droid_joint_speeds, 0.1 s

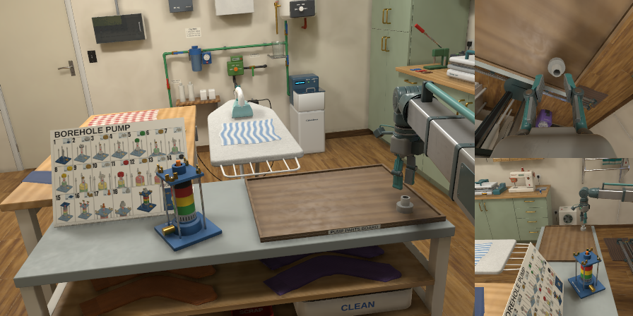R joints 12 92 145 145 0 -93 -39, 783 -151 97, 0 0 -100, 46 -89 0, 37. Torso joints 663. Camera -205 356 581, 94 -5 -35, -9 -99 -8

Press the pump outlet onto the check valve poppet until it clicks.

[0.00, 0.00, 0.000, 0.000, 0.00, 0.00, 0.00, 0.62, 0.000]
